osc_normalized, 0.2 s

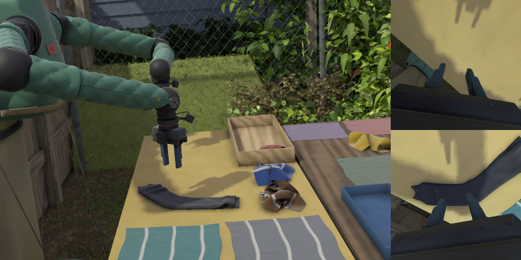R 631 -446 117, 0 0 -100, 78 -62 0, 46. L 560 40 143, 0 0 -100, 63 -77 0, 45. Base. Camera 821 -2072 679, -6 96 -27, 100 4 -8

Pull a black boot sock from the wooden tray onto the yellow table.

[-0.052, 0.030, 0.000, -0.001, -0.002, -0.038, 0.16, 0.008, 0.089, 0.000, -0.001, 0.000, 0.004, 0.18, 0.000, 0.000, 0.000]
